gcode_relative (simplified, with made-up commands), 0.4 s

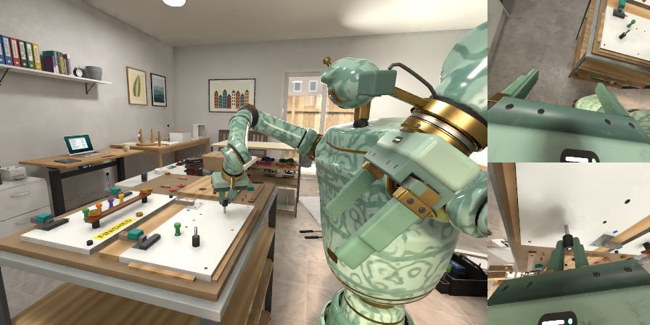R 475 -172 86, 12 -52 -85, 97 22 0, 18. L 370 372 254, 54 -22 -81, -38 -92 -1, 110. Base. Camera 520 610 376, -13 -97 -20, -99 13 2

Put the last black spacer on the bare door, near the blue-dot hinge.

T1 G91 G1 X0.6 Y0.5 Z-9.1 A0.0 B0.0 C0.0 S0.0
